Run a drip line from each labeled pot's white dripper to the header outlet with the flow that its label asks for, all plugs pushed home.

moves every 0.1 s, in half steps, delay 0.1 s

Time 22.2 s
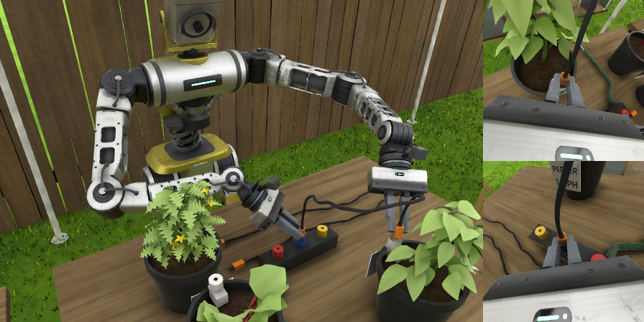C530 R537646412578556473467500406014e423620414 L580621385487563423401500517014e581585498

R510550486 L509564483
R510552486 L509560483
L509562483
R510554486
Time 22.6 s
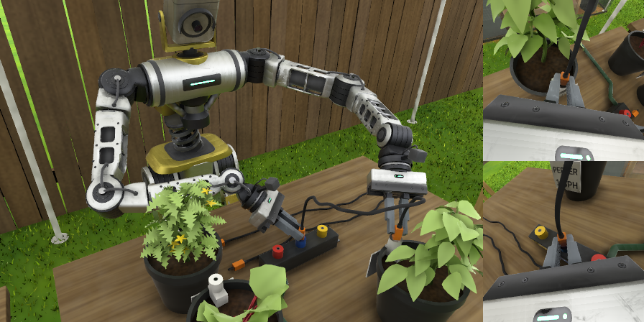C530 R537647412579554472467500405014e423621414 L580622385487562423401500517014e580586498

hold
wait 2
R509556487 L510554484
R509558487 L508546485
hold
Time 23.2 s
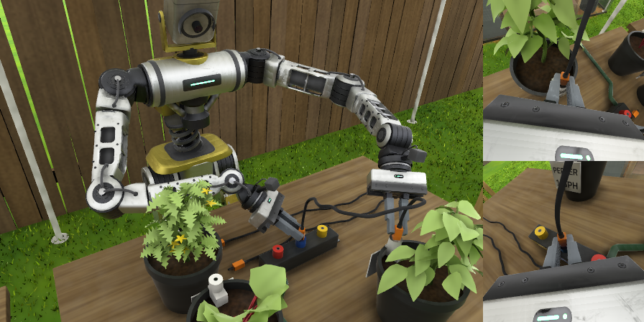C530 R537647412580554472467500405014e423621414 L580622385487562422401500517014e580586498

hold
R505540490 L507532489
R503520495 L505520494
R499508498 L502508499
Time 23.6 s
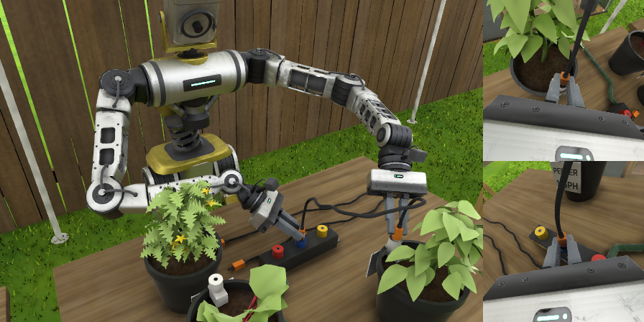C530 R537647412580554472468500405014e423621414 L580622385487562423401500517014e581586498

R498498501 L501496502
R496496501 L501494504
hold
hold
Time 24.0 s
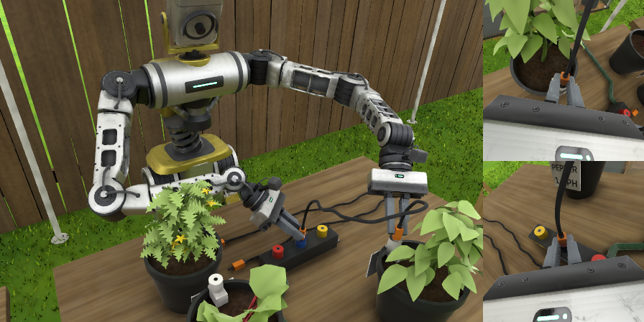C530 R537647412577557473467500406014e424620414 L580622385487564424401500517014e581585499

hold
hold
hold
R496496501501500502526 L501494502500500500526
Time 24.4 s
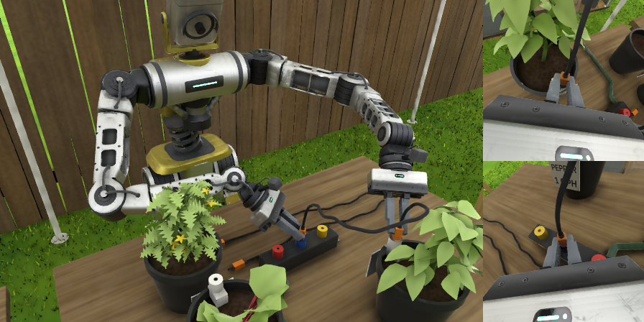C530 R537647412577557473467500406014e424620414 L580622385487565425401500517014e581585499

hold
L499498502
R500502500
L500502500
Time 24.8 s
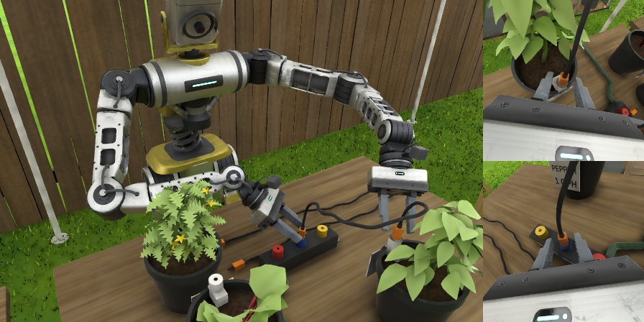C530 R536646412577558473467500406040e423620413 L580621386487564425401500517040e581584499

R489492505e491492492 L501492510
R476482510 L503480524
R460474512499496502500 L512472545503500497500e519476540
R450470515497490503500 L519472563508504493500
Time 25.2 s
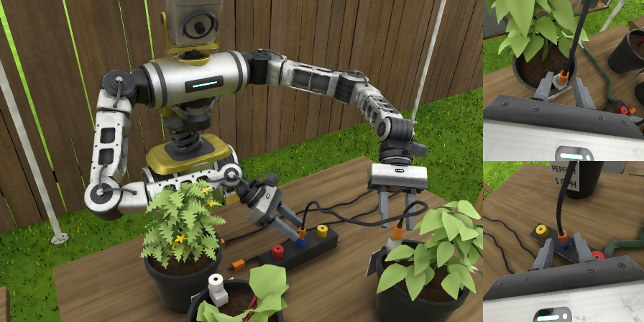C530 R534644413577558473467500406040e422619412 L580619388487565425401500517040e582583502

R456478513490476509500 L533492582517510487500
R465494509486464517500 L546518595527514479500
R472502504484458524500 L556534600534518473500
R471502502483458528500 L558542601537522472500
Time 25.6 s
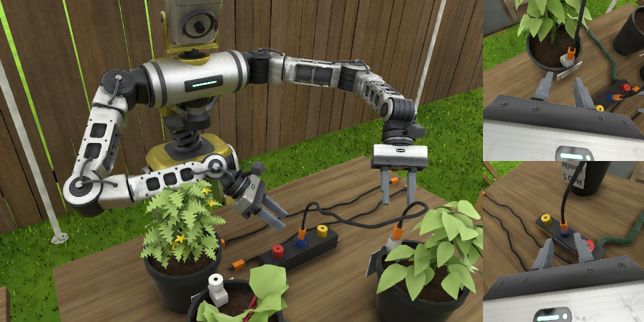C530 R525640416576562482483492402040e413611408 L587618405490574434403508523040e587579513

R473502502485460534500 L561544603539522471500e507484536
R473502500486464542500 L561544603539520471500e506484534
R471500501485468546500 L561544603539520469500e505490530
R470500497484472551500 L563544602541522471500e504496526
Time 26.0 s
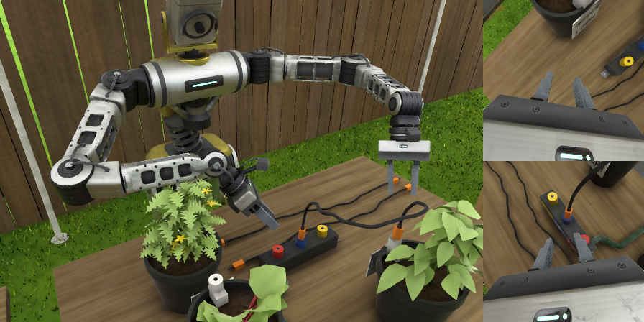C530 R519640416562578494515481403040e414598402 L599626427500590457411519541040e588576521

R469500495485478553500 L561542598541522471500e503496522
R469502493483482555500 L561542596541520471500e502498520
R467506489481484556500 L559540597541518471500e502500520
R466510485481488556500 L558538595542518473500e501504518
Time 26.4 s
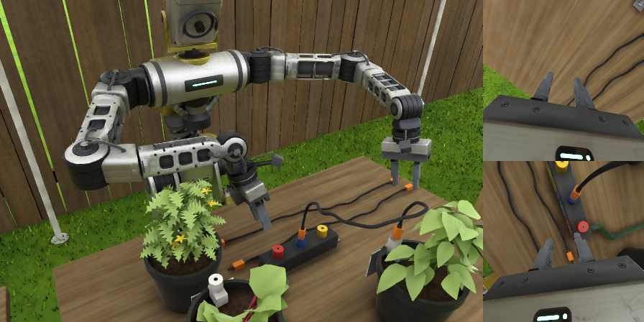C530 R512640415529595492540481410040e426587400 L613635448516598485424522561040e589575527

R463514480480490556500 L560538593542518473500e501504516
R462520478480492556500 L560540593544518472500
R463528474480494556500 L560538593544518472500
R463536467480494556500 L557538591544518472500
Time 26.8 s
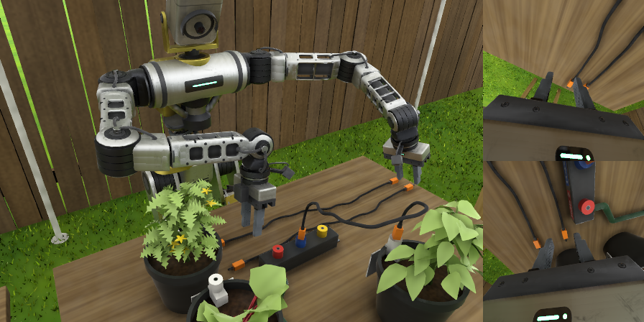C530 R504643411490597479554488417040e441581402 L626644469536593511437515576040e589576530

R465540469484496549500e558506526 L552534580539516476500
R471538473487498540500e549498525 L541526565532512480500
R482522482492498523500e534496517 L524514539519508488500
R494508494 L508506514
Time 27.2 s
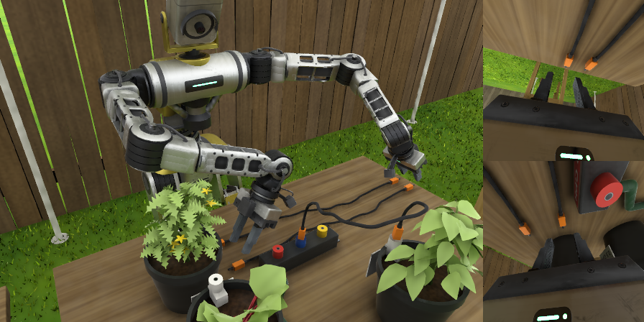C530 R497651405457584467559499419040e454582408 L637651486554579531448502586040e588579532

R499502498500500500500
hold
hold
hold
